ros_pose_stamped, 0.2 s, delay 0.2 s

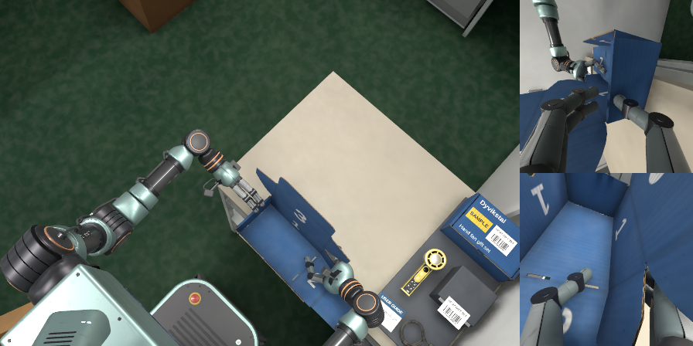R 503 -107 846, 15 81 -56, 93 7 36, 40, tips 0 -29 145, 12 28 147, -12 28 147. L 477 100 910, 1 -92 -40, 2 40 -92, 21, tips 0 19 145, 12 -18 147, -12 -19 146. Base. Camera 267 -115 2234, 21 19 -96, 69 -73 0
right_pose: {position: {x: 0.5027, y: -0.1068, z: 0.8463}, orientation: {x: -0.540, y: -0.700, z: -0.417, w: 0.212}}
right_gripper: {position: 0.0395}
right_thumb: {thumb_x: 0.0000, thumb_y: -0.0285, thumb_z: 0.1454}
right_index: {index_x: 0.0115, index_y: 0.0280, index_z: 0.1465}
right_middle: {middle_x: -0.0115, middle_y: 0.0281, middle_z: 0.1466}
left_pose: {position: {x: 0.4769, y: 0.1003, z: 0.9104}, orientation: {x: 0.008, y: 0.835, z: -0.549, w: 0.009}}
left_gripper: {position: 0.0209}
left_thumb: {thumb_x: 0.0000, thumb_y: 0.0193, thumb_z: 0.1454}
left_index: {index_x: 0.0115, index_y: -0.0184, index_z: 0.1468}
left_middle: {middle_x: -0.0115, middle_y: -0.0190, middle_z: 0.1463}
base: {forward: 0.0000, left: 0.0000, turn_left: 0.000}

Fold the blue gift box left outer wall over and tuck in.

right_pose: {position: {x: 0.5033, y: -0.1071, z: 0.8426}, orientation: {x: -0.541, y: -0.701, z: -0.418, w: 0.204}}
right_gripper: {position: 0.0435}
right_thumb: {thumb_x: 0.0000, thumb_y: -0.0347, thumb_z: 0.1465}
right_index: {index_x: 0.0115, index_y: 0.0248, index_z: 0.1458}
right_middle: {middle_x: -0.0115, middle_y: 0.0285, middle_z: 0.1466}
left_pose: {position: {x: 0.4774, y: 0.1001, z: 0.8913}, orientation: {x: 0.007, y: 0.834, z: -0.551, w: 0.007}}
left_gripper: {position: 0.0000}
left_thumb: {thumb_x: 0.0000, thumb_y: 0.0093, thumb_z: 0.1432}
left_index: {index_x: 0.0115, index_y: -0.0096, index_z: 0.1448}
left_middle: {middle_x: -0.0115, middle_y: -0.0117, middle_z: 0.1453}
